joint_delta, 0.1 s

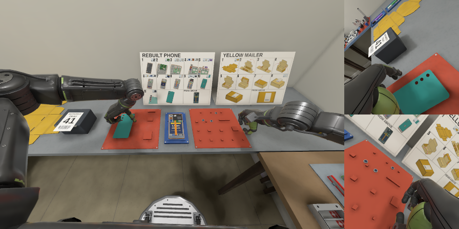R joints 117 80 -123 128 -120 58 -124, 426 -310 63, 0 0 -100, 100 4 0, 10, tips 17 30 106, 18 65 107, 6 43 75, -10 40 66, -21 39 59. L joints 103 35 -115 99 81 -105 153, 474 262 44, 0 1 -100, 4 -100 -1, 96, tips 15 13 123, 24 -106 124, 6 -106 126, -10 -40 66, -22 -39 60. Torso joints 321. Base. Camera 102 1 486, 69 2 -73, 3 -100 0

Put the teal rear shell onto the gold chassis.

R500500500500500500500501t500500500i500500500m500500500r500500499l500500500 L497500499500498502501500t500496501i500502501m500501500r500500499l500500500 B500500500
